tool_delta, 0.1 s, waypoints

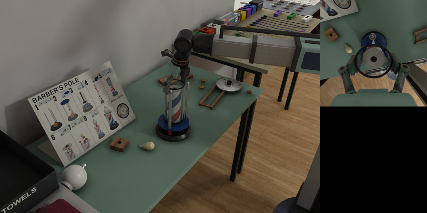R 61 665 1117, -13 98 16, 76 0 65, 83. Base. Camera 893, 0 56 83, 100 0 0

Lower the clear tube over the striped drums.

R499500501500500500495 B501500500
